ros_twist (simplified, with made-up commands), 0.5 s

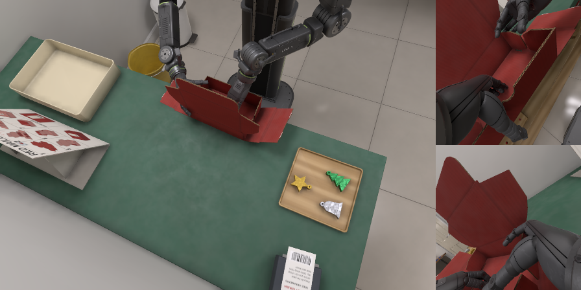R 395 -85 83, 7 98 -18, 100 -8 -6, 81, tips 17 -23 98, 18 54 105, 2 108 101, -12 106 95, -27 96 80. L 321 35 22, -13 5 -99, -93 34 14, 81, tips 13 6 103, 18 -89 104, 3 -90 105, -10 -90 102, -23 -87 86. Base. Camera 778 244 869, -29 -22 -93, -40 91 -9

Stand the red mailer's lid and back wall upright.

right_twist: {linear: {x: -0.001, y: 0.002, z: -0.022}, angular: {x: 0.00, y: -0.06, z: -0.03}}
right_gripper: {position: 0.080}
right_thumb: {thumb_x: 0.000, thumb_y: 0.000, thumb_z: 0.000}
right_index: {index_x: 0.000, index_y: 0.000, index_z: 0.000}
right_middle: {middle_x: 0.002, middle_y: 0.007, middle_z: -0.005}
right_ring: {ring_x: 0.000, ring_y: -0.001, ring_z: 0.002}
right_little: {little_x: 0.000, little_y: 0.000, little_z: 0.000}
left_twist: {linear: {x: -0.001, y: 0.001, z: 0.000}, angular: {x: 0.00, y: 0.00, z: 0.00}}
left_gripper: {position: 0.081}
left_thumb: {thumb_x: 0.000, thumb_y: 0.000, thumb_z: 0.000}
left_index: {index_x: 0.000, index_y: 0.000, index_z: 0.000}
left_middle: {middle_x: 0.001, middle_y: -0.001, middle_z: -0.002}
left_ring: {ring_x: 0.000, ring_y: 0.000, ring_z: 0.000}
left_little: {little_x: 0.000, little_y: 0.000, little_z: 0.000}
cmd_vel: {linear: {x: 0.000, y: 0.000}, angular: {z: 0.000}}
